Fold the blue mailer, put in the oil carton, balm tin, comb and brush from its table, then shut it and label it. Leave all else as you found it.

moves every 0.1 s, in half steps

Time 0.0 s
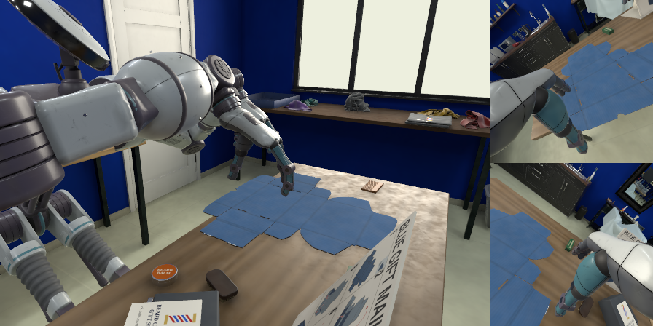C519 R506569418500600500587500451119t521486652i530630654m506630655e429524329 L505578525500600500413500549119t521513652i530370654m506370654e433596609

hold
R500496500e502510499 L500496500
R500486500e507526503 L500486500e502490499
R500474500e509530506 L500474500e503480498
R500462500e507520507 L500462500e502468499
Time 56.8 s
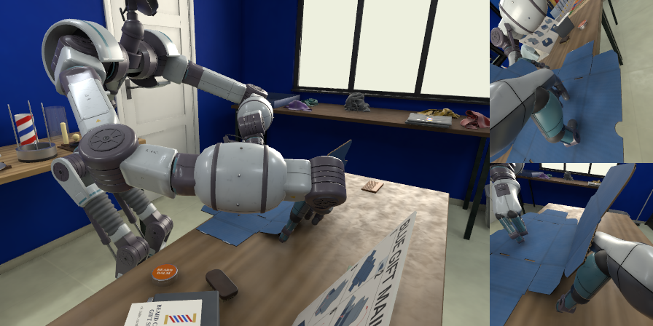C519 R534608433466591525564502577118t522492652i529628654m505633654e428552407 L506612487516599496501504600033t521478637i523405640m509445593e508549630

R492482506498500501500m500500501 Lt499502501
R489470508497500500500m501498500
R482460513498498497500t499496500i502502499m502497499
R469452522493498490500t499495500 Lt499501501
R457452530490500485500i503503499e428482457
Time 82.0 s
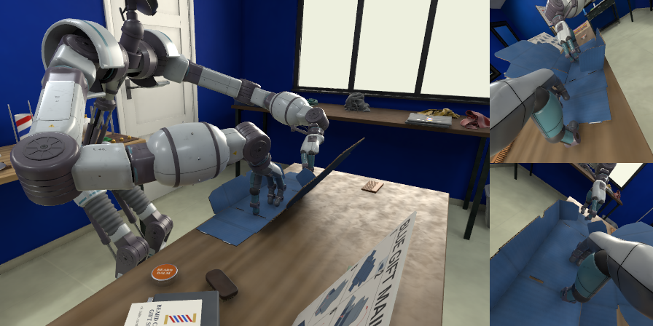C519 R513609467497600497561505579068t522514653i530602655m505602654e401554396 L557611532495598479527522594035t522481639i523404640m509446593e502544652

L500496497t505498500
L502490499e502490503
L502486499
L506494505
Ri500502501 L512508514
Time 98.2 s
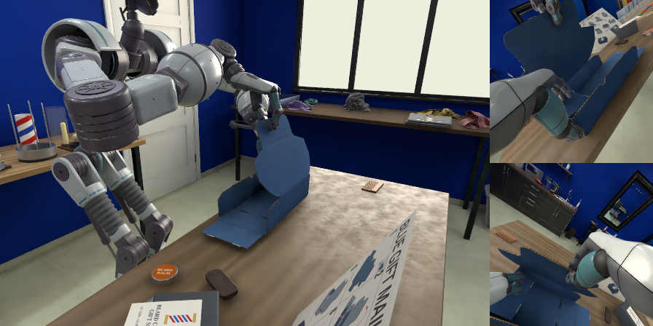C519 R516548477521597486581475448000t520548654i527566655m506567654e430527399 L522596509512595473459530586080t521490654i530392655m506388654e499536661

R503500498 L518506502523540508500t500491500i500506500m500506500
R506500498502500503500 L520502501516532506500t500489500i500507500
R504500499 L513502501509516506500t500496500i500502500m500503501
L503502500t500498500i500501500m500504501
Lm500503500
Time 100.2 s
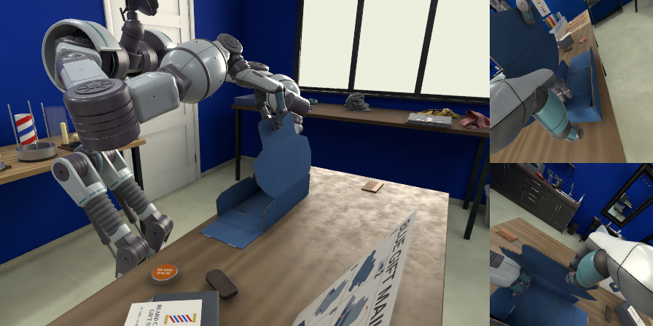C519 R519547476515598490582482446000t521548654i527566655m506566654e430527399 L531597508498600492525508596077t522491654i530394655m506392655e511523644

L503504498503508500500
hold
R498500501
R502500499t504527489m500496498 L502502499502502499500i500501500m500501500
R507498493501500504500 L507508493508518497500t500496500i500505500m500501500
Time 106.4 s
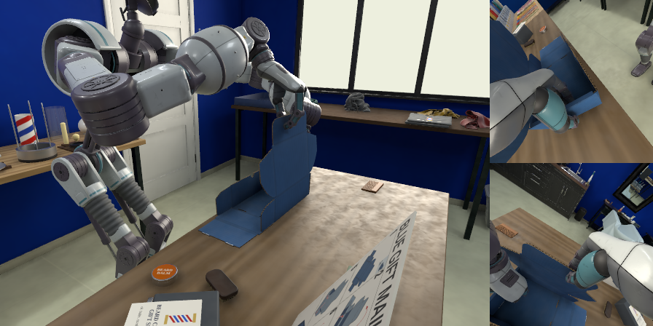C519 R528545470499600501582501443000t520549653i527566655m505567654e433525401 L535606505512598517556479580031t522464653i530415655m506411654e518520620

hold
L501502502
hold
L501504502
hold
L501504502
L501504502t500498499i500505499m500502500
L501504502500500500500
L503504505493500505500
Rt502526489 L505502507485500510500
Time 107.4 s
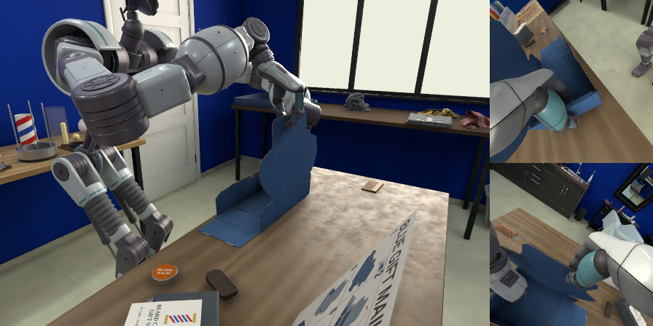C519 R528545470499600501582501443000t520549653i527566655m505567654e434525401 L535607505510598515556482581029t522464652i530416654m506413654e518522621

L505502507482500513500t500498500i500505499e490526531
L505502507480500514500i500506499e489528530
L505500507480500514500t500497500e487532531
L505500507480500514500t500496500i500507499m500501500e487534526
L505502507480500514500t500495499i500508498m500502499
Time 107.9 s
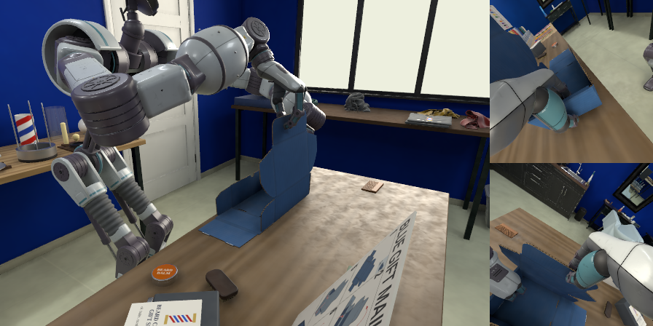C519 R528545470499600501582501443000t520549653i527566655m505567654e433525401 L535607506498600497557503582026t522462652i530417655m506413654e515530629

L505500507482500513500t500494498i500509498m500503499
L503502505489500508500t501493498i500510498m500503499
R500502497 L503502500
R510504490 L511500492t501493498i500511497m500502500
R522504482 L521500485t501492498i500512497m500502500
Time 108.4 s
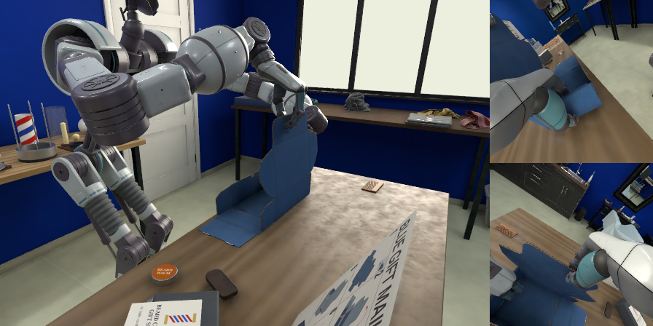C519 R529545469499600501582501443000t520549653i527566655m505567654e434525401 L536606506492599489556514582023t522460652i530418655m506415653e513535631

R533504474 L533502477t501490498m500503500
R540504470e506492501 L540502470t502489497i499512497e511500456
R539502472e506490501 L539502472t503487497i499512497m500504499e509496457
R531502478 L531500478t503485496i499512497m500504499
R518502487 L518498487t504484496i499513497m500504499
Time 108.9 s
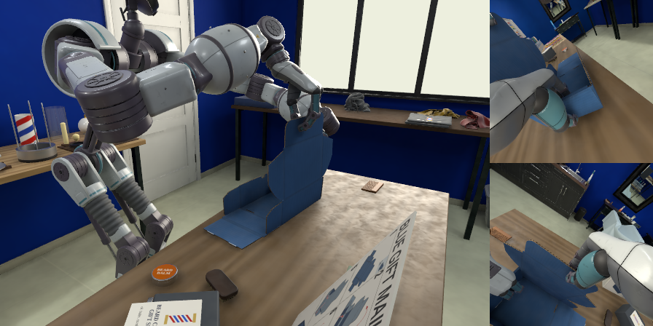C519 R538545462498600501582502443000t520549653i527567655m505566654e435523402 L545607499491599489556514581022t521460652i530420655m506416654e515535621

Lt504483495i499514496m500505499
Lt504482494i499515495m500506498
Lt504481494i500516495
Lt504480494m500506498
Lt504479493i500515495
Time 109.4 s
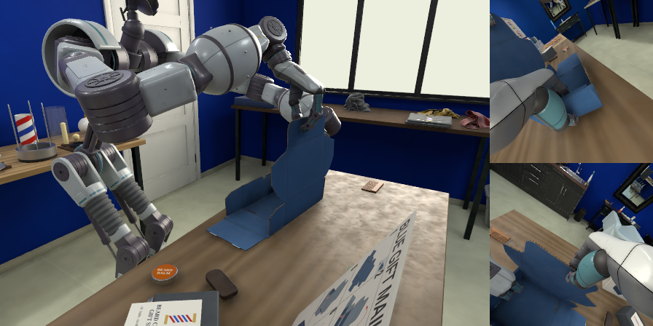C519 R539545462499600501582502443000t520549653i527567655m505566654e435523402 L546607499492599489556514581018t521459652i530422654m506419653e515535620

hold
Lt504479493i499516495m500505499
hold
hold
L499500498507500495500
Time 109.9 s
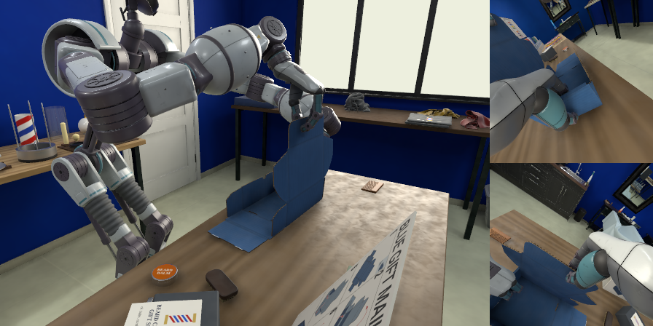C519 R538545462499600501582501443000t520549653i527566655m505566654e435523402 L546607499492599489556514582014t522457652i530424654m506421653e515535620

L497500495516500489500
R500502500 L495500493523502484500
L496500491526502482500t503479493i499515495m500504499
L497500492526500482500e515448465
L495500493526500482500
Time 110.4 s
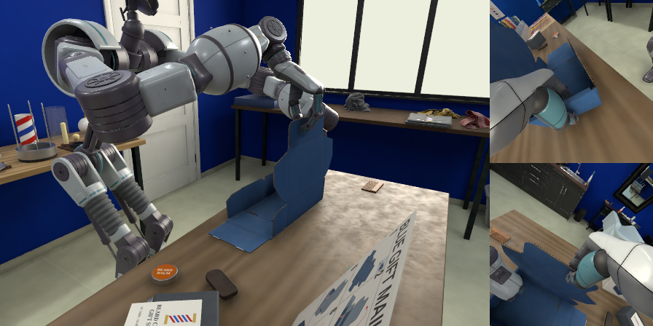C519 R538545462499600501582501443000t520549653i527566655m505566654e435523402 L546607498506600508557490582013t522458653i530426654m506423652e518525614

L498500497t503477492i499512496m500501500
L500498500497500502500
L503498505485500510500
L505500507482500513500
L506498505482500513500t503478492i500513497m500503500
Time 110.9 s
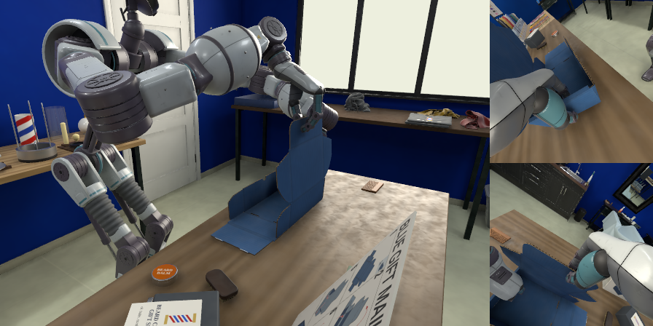C519 R539545462499600501582501443000t520549653i527566655m505567654e435524402 L546607499504600506557493582009t522455652i529427653m506424653e518527615

L503500505482500513500
L503500505481500511500t502479492i500515495
L503500505481500511500t502479492i500516494m500504498e489528520
L502500503485500510500
hold
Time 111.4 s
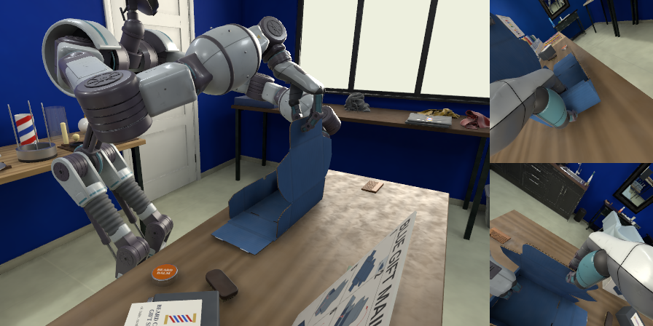C519 R539545462499600501582501443000t520549653i527566655m505567654e435523402 L546606499493599489556513581004t523451651i530428654m506425653e515535620

hold
hold
hold
L500498500
Lt501482493
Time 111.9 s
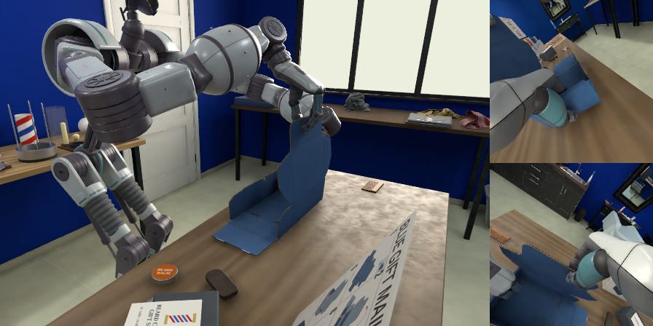C519 R539545462499600501582501443000t520549653i527566655m505567654e435523402 L546607499492599489556514581004t523451651i530428654m506426653e515535620

Lt500491497i500507498m500502500
Lt501500500i500499500m500500499
Lt500501500m500499500
hold
Lt500501500i500500499m500499500
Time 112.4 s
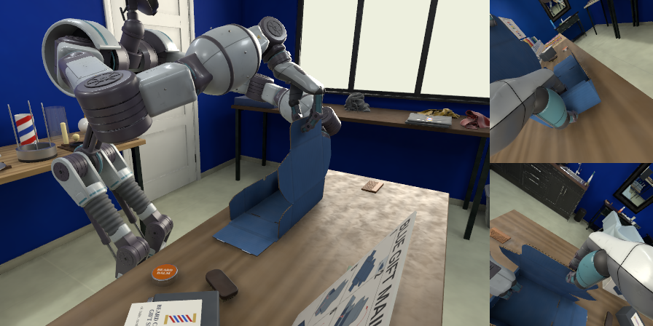C519 R538545462499600501582501443000t520549653i527566655m505567654e435523402 L546606499492599489557514581009t523454652i530426655m506424653e515535620

Li500499500m500498500
Lt500506500i500494500m500494500
Lt499512500i500490500m500492501
Lt499513501i500492500
Lt499508501i500496500m500497501
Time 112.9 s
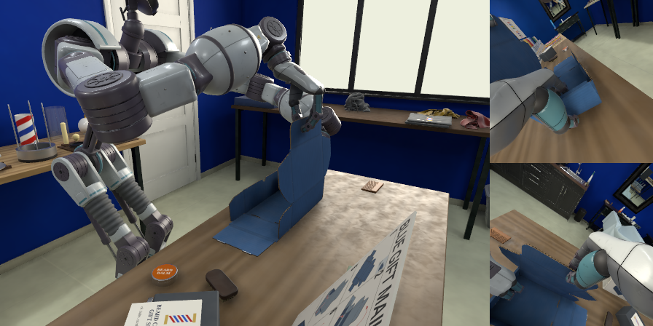C519 R539545462499600501582501443000t520549653i527566655m505567654e435523402 L546606499492599489557514581029t522466652i530417654m505416653e515535620

Lm500500501
hold
hold
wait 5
L498484497508502494500
L495458493520502486500
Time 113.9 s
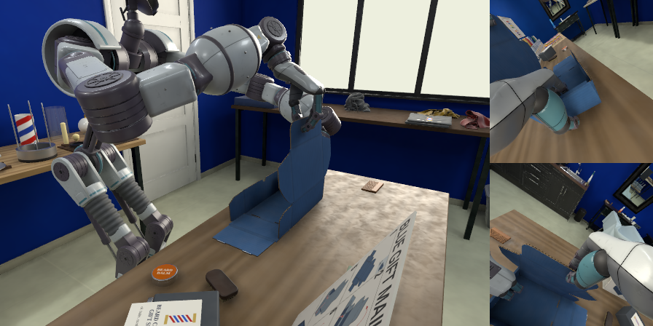C519 R539545462499600501582501443000t520549653i527566655m505567654e435523402 L546606499494599491557511581030t522467653i530417654m505417654e515533619

L494428492520502486500e518426487
L497408495510502493500e513432498
L503420505e506454508
L511450516
L514480520
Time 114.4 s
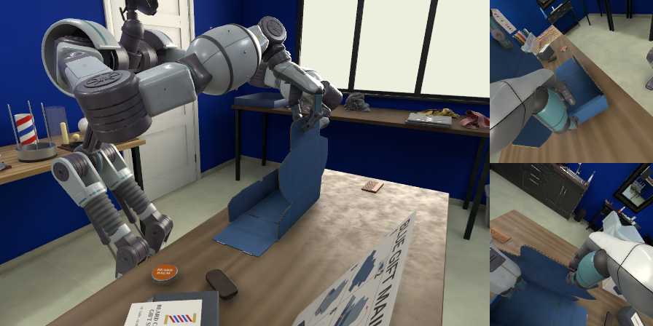C519 R538545462499600501582501443000t520549653i527566655m505567654e435523402 L546587500500600500558500581030t522467653i530417654m505417654e518519620

L513498518
L510510510
L505518504
L501520502
L500522500
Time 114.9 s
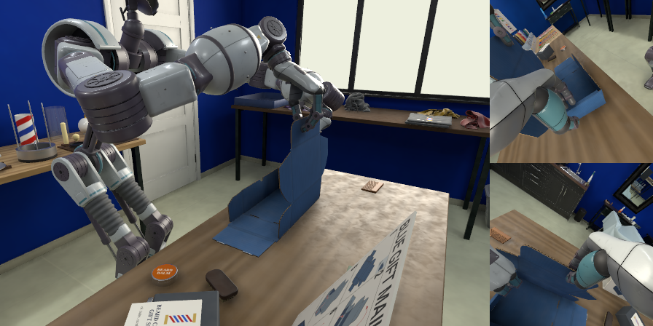C519 R538545462499600501582502443000t520549653i527566655m505567654e435523402 L548589503500600500558500581030t522467653i530417654m505417654e518521621

L500520500
L501522502m500499501
L502524503m500498502
Lm500497503
Li500499501
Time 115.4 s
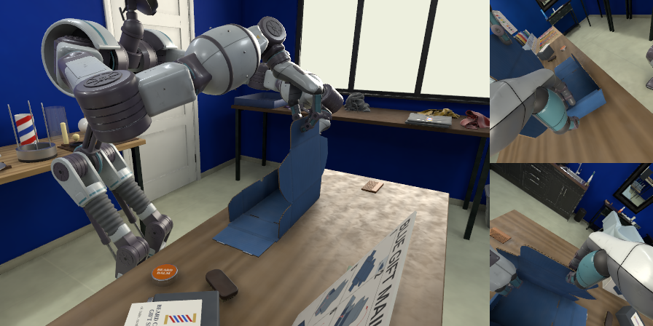C519 R538545462499600501582501443000t520549653i527566655m505567654e435523402 L548590502500600498559501581028t522467653i530418654m506419652e517522621

Lm500496504
Lm500495504
Lm500495504
L502524503m500494504
Lm500494505
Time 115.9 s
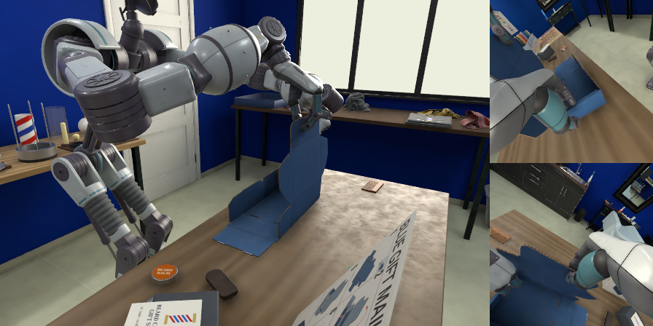C519 R538545462499600501582501443000t520549653i527566655m505567654e435523402 L548590502500600498558502581029t522467653i530417655m506419653e517523621

hold
Li500499500m499493505
Lm499492505
R498500501491500487500
R492502503477498467500
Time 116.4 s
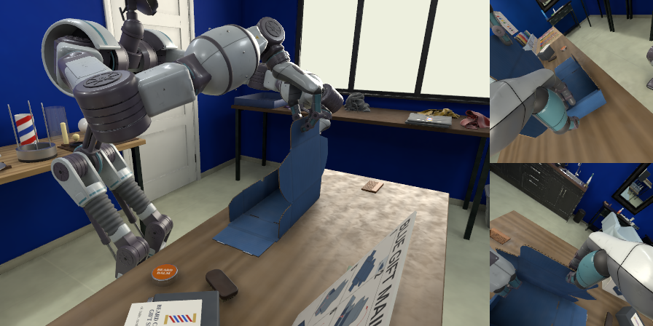C519 R538545462503600498582497443000t520549653i527566655m505567654e434524401 L548590502500600498559502581029t522467653i530417655m506419653e517523621

R489502505469498456500 Lm499491506
R491502504468498454500 Lm499490506
R494506502467498453500e471518486
R497510500467498453500 Le503496493
R499516498468500451500m501493497 Lm499490505
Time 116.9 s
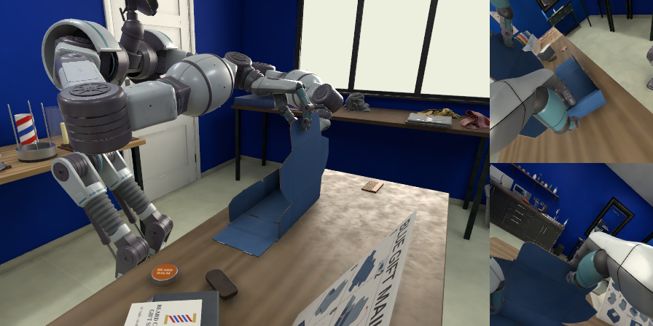C519 R537545463544585471571448453000t520549653i527567655m505568655e427529398 L548590502500600497558502581029t522467653i530416655m506418654e518522621

R504524495468500451500 Lm499489505
R509540491466500451500e482542503
R515560487466500451500
R525570480471500459500t502523491i501479491m500492496 Lm500489505
R536570472479500471500t504524491i501480492m501492496
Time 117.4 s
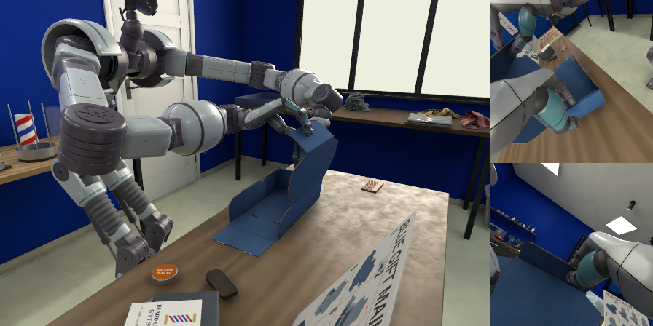C519 R540552461573548452540412474000t520551652i527567655m505569655e423541399 L548590502500600497558502581030t522467653i530416655m505417655e518521621

R541568468482500474500e503534515
R536572472479500471500e509536520
R532558475490500485500e508524514
R532534475505500511500e503500500
R536512472520500532500e500476490 Lm499489504
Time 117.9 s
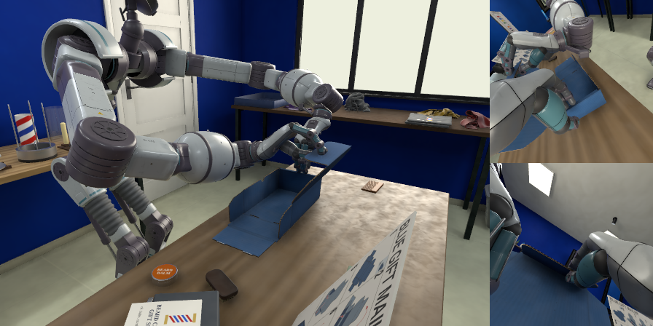C519 R550564455580531448526405483000t520550653i526568655m506568654e424547403 L548590502500600498558502581030t522467653i530416655m506417655e518521621

R540502470529500545500e500464486
R515482487524500537500e500462486
R480462509e495470486
R457458525e492480489
R452458529t503523491i502482493m500494497e493486493
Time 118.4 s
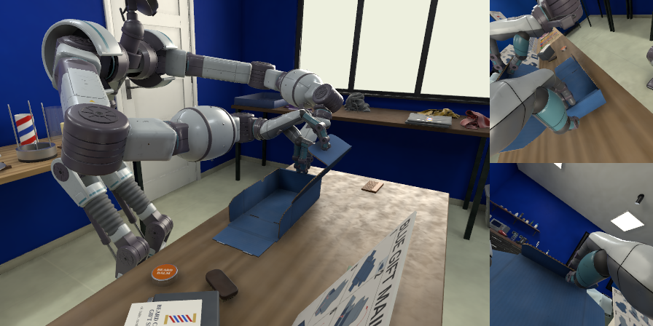C519 R549557455570555455546417470000t520550653i527567655m506568654e424539399 L548590502500600498558502581030t522467653i530416655m506417654e518521621

R449464531t501511497i501492498m500497499e494492495
R447472532t500499500i499500500m500501500e498494497
R463484524i499501500
R486492508501502502500m500501500 Lm499489505
R480478509506500508500t500500499i500501500m500501500
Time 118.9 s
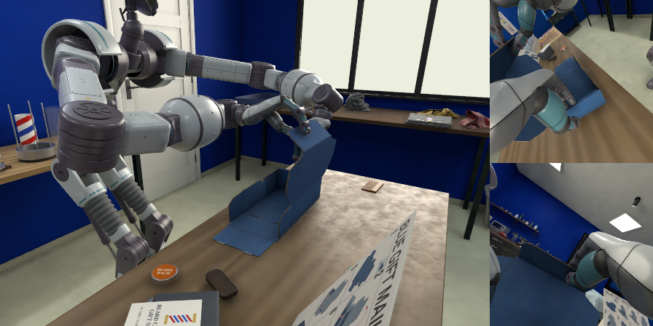C519 R537550462570556455547417470001t521548654i526569656m506569655e423538398 L548590502500600498558502581030t522467653i530416655m506417654e518522621

R456452524511496519500t500499500i500502500m500502500
R433456508517488535500t500495499i500507499m500506499 Lm499489506
R422486479524478549500t500490500i501512501m500509500e403462449
R418512450525468553500t500489500i502512500m500511500e352480443
R422524435521462551500i503506499e330478446
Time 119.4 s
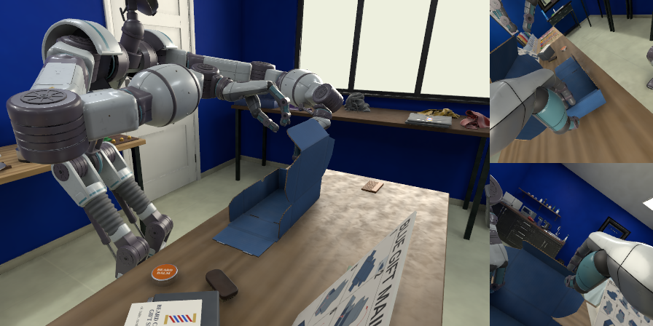C519 R519545461551582475575443468019t521539653i527580656m506578654e404531389 L548590503500600497558502581030t522467653i530416655m506417655e518521621

R431536426515456546500t501496500m500503500e326462458
R438544422509452538500e327444470
R443552418506450533500m500499500 Lm499488505
R444556417505452531500
R447560415503454529500
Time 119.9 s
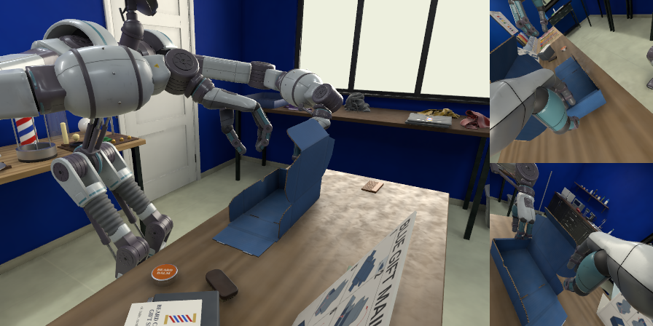C519 R499557442524597496597476503025t522535653i529581654m506581654e364517381 L548590502500600498558502581030t522467653i530416655m506417655e518521621

R453564416505454528500 Lm499488504
R463556426504462524500
R481534455505480514500
R496514483502494506500
hold
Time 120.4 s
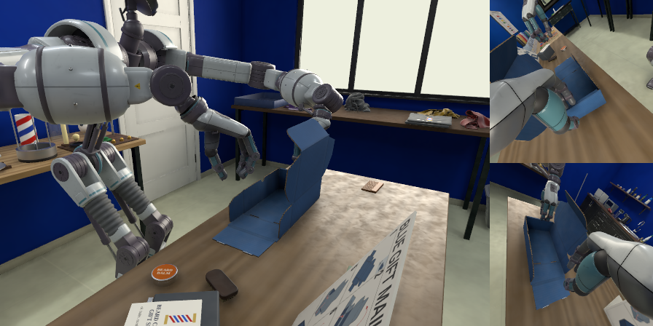C519 R490567428509600502595491529025t522535653i529581654m506581654e353512382 L548590502500600498558502581030t522467653i530416655m506417654e518521621

Lm499488505
hold
hold
R507504495
R507504495
R505504497
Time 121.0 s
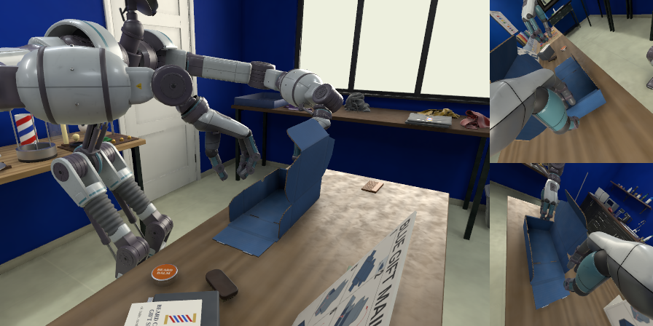C519 R490568428508600502595491529025t522535653i529581654m506581654e354512382 L548590502500600498558502581030t522467653i530416655m506417654e518521621

hold
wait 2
Rt500494501i500508502m500494496
Rt499478503i497522503m501480481
Rt499462501i494538501m502475461
Rt500459498i493537498m502482453
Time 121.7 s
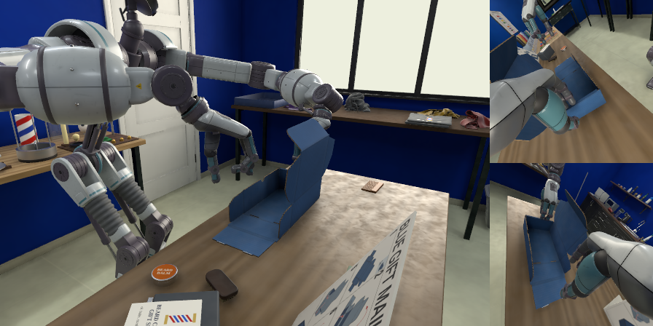C519 R490568428508600502595491529055t521508656i525610657m507558626e354512382 L548590502500600498558502581030t522467653i530416655m506417654e518521621

Rt501471496m501494462
Rt501485496i498513496m501497480
Rt500494498i499506498m500497492
Rm500499494
Rm500501496
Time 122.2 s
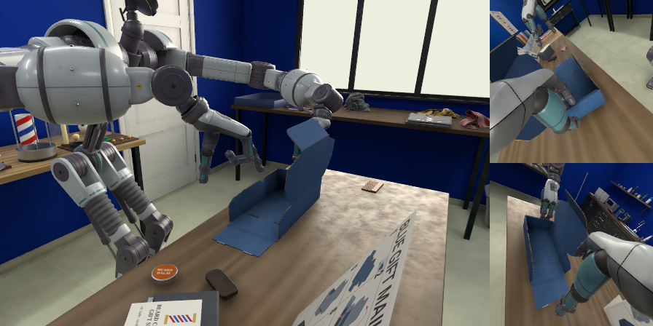C519 R490568428508600502595491529085t521486652i522630653m508553594e354512382 L548590502500600498558502581030t522467653i530416655m506417654e518521621

hold
Lm500489506
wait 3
L489502491509486499500m499488505
R509510491500496500500 L473480480512470499500
R527538462500482503500 L454478469512456496500m499494501
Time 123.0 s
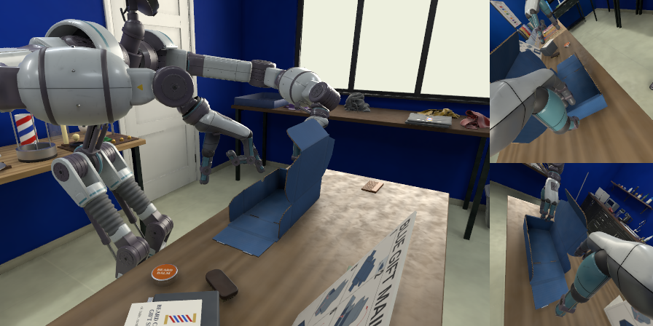C519 R491569427508600502595491530085t521486652i522630653m508554593e354512382 L546588501500600502549498587035t522467653i530416655m505407660e518519623

R544570430497466507500 L443484464512448496500m500507496e502440510
R552592422496460508500 L446506462512444496500m500510496
R557600428496460508500 L460524460512442496500m501508496
R555610449496472505500e579558508 L473558458512440499500
R551618472497486502500e567554512 L482588457510440500500m500502499
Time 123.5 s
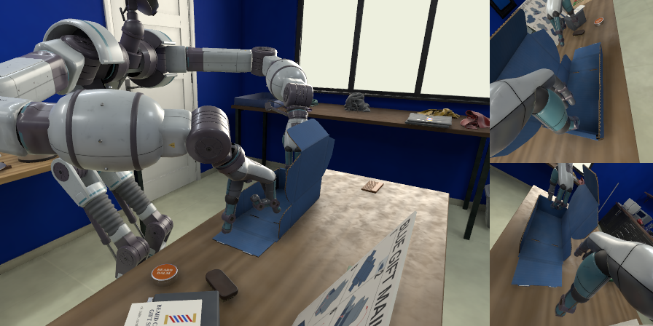C519 R504592410502600502581497559085t521486652i522630653m508554593e373526383 L534592491499599515498485599030t522467653i530416655m506416655e519505618

R543598502e552546512 L489582471507460500500
R535564529 L495552489502484499500
R521528529 L500530500
L498526504
R500500503 L498528501
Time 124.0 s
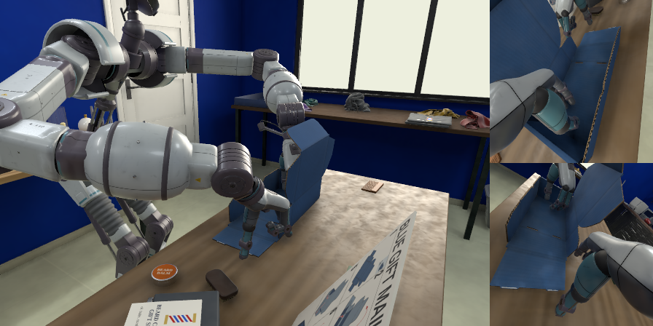C519 R512607414501600501580499560085t521486652i522630653m508554593e382534385 L533607488496598517480482596030t522467653i530416655m505417655e520510611

L499530498
L500522500
hold
hold
Li500495501
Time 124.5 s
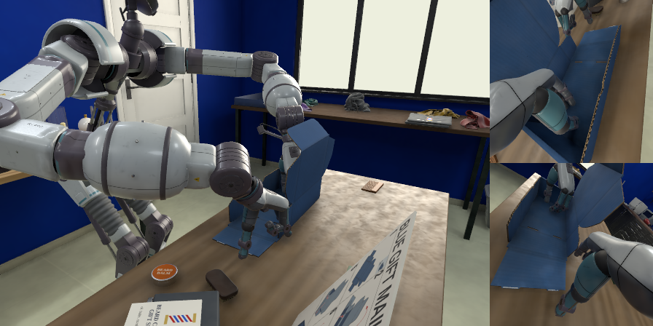C519 R511607414501600501580498560085t521486652i522630653m508554593e382534385 L533608487497599515480484597028t522467653i530420654m506418654e520512611

Li500495502m500498501
R500500500 Li501494502
Li501493502m501497501
R500500500
Li500492502
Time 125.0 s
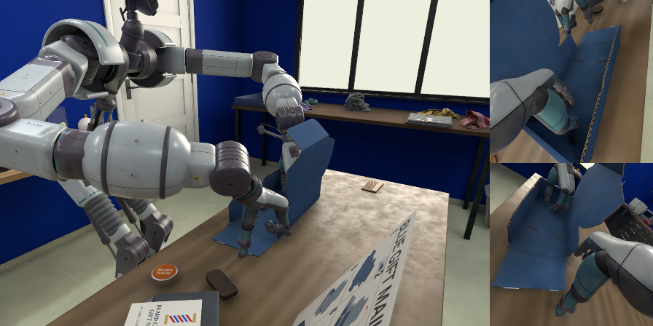C519 R511607414501600501580498560085t521486652i522630653m508554593e382534385 L533608487497599515480484597028t522467653i530419654m506417654e520512611

Li500492502
hold
Li500491502
Lm499498501
Li500490503
L500520503
L500520503i501489503
hold
Li501488502
Li501487502
hold
Li501486502
hold
Li501485502
hold
Lm500499501
Li500485503
Li500484503
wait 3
Li500483502m500500501
hold
hold
Lm501501500
R503502500 Li501483503
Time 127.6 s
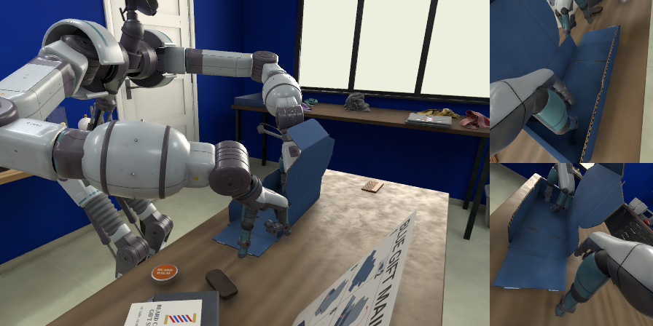C519 R511607414501600501580498560085t521486652i522630653m508554593e382534385 L533608487497599515480484597030t522467653i530418654m506416655e520512612

R496500508
R485498518
R477500526 Lm499500500
R473504531
R473506538
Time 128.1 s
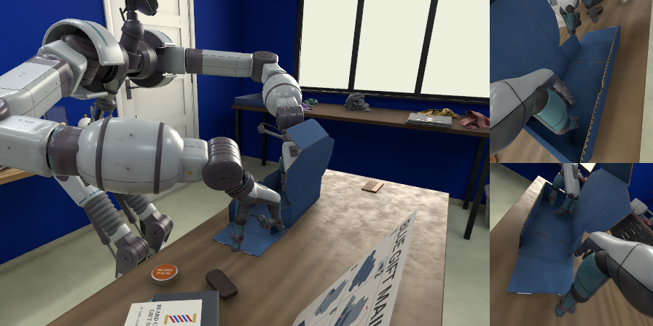C519 R506606419502600501580498560085t521486652i521629653m508554593e377532384 L533608487496599515480484597029t522467653i530417655m506417655e520512612

R477506548
R487506555
R499504557 Li500482503
R510502556e521506502 Li500482502
R521500554e529508504 Le502498489
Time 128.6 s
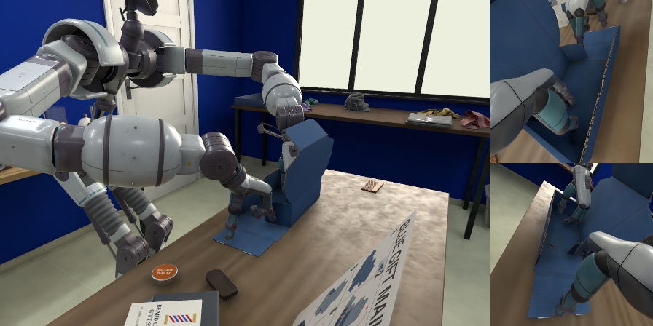C519 R503607434501600500580499560085t521486652i521629653m508554593e377533384 L533608487496599515480484597029t522467653i530417655m506417655e520512612

R532500546i501501500
R538502537
R542504525
R543504516
R539504510i500502499
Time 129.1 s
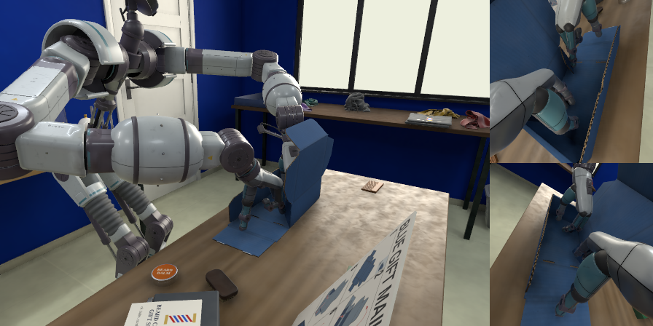C519 R512607443501600501580499560085t521486652i522628653m508554593e388537387 L533608487496599515480484597030t522467653i530417654m506417655e520511611

R525502504t500507502i500499500
R485478506t500511502i499496501
R440452513t500513502i499495501 Li501482503
R416438510t500512500i499494500
R409440503t500510499i500493499e417442480
